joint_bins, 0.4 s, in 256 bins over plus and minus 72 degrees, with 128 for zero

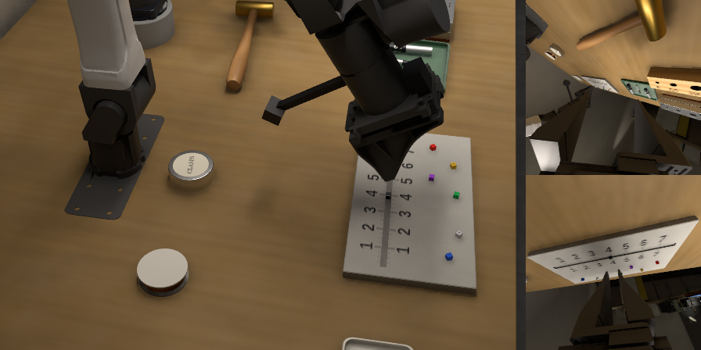R joints -3 -3 126 25 88 -3, 395 -315 55, 53 1 -85, -1 100 1, 16. L joints 53 -32 140 22 84 19, 211 48 123, 38 -67 -64, 67 67 -31, 75. Camera 376 -957 624, -14 72 -68, 98 18 -1

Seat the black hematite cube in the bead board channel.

128 111 125 148 129 129 54 128 128 128 128 128 128 255
